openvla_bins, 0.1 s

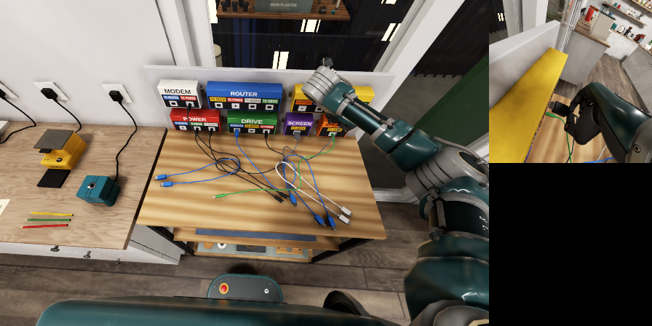R 316 -134 671, 11 31 94, 98 12 -15, 0, tips 16 37 107, 19 52 109, 7 46 62, -10 43 55, -22 42 51. Base. Head 3 57. Camera 666, 0 -54 -84

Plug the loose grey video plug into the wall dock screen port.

128 127 128 128 128 128 1 128 128 128 128 128 128 128 128 128 128 128 128 128 128 128 128 128 128 128 128
